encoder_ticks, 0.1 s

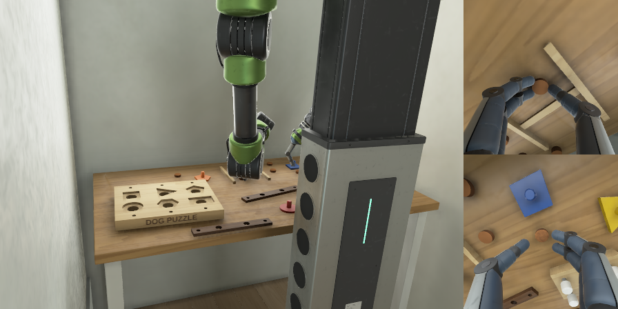R joints 8 11 97 40 -98 108, 545 -216 45, 0 0 -100, -29 -96 0, 35, tips 0 -27 145, 12 25 147, -12 25 147. L joints -30 11 91 -39 -89 -110, 529 46 17, 1 0 -100, 71 70 1, 20, tips 0 20 146, 12 -18 147, -12 -17 147. Torso joints 622. Base. Camera -799 534 563, 90 -30 -31, -30 -95 4
2140,2173,3146,2503,936,3274,35,0,-27,145,12,25,147,-12,25,147,1711,2179,3083,1609,1032,800,20,0,20,146,12,-18,147,-12,-17,147,622,0,0,2048

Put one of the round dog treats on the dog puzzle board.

2139,2174,3145,2501,936,3277,35,0,-27,145,12,26,147,-12,26,147,1712,2180,3085,1612,1028,796,5,0,16,145,12,-16,146,-12,-15,146,622,0,0,2048
